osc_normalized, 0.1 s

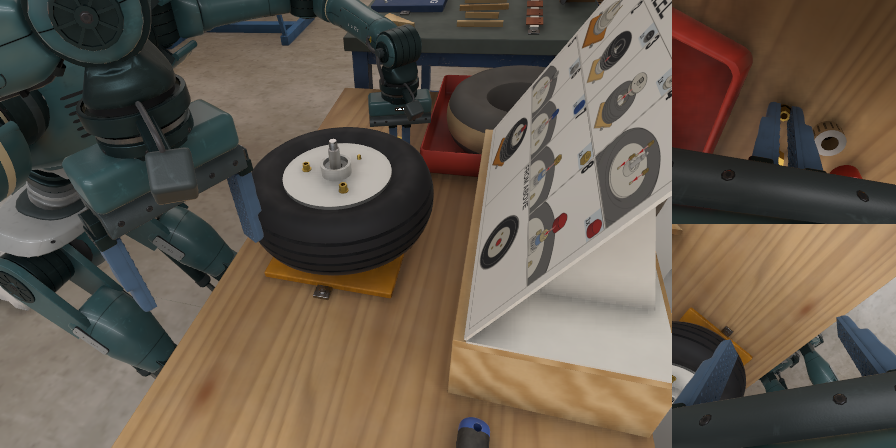R 460 -311 255, 1 0 -100, -50 -87 -1, 97. L 517 240 18, 0 0 -100, -96 -27 0, 9. Base. Camera 685 -541 529, -29 70 -65, 95 30 -10

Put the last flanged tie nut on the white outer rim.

[0.000, 0.000, 0.000, 0.000, 0.000, 0.000, -0.76, -0.001, 0.001, 0.062, -0.004, -0.004, 0.096, 1.00, 0.000, 0.000, 0.000]
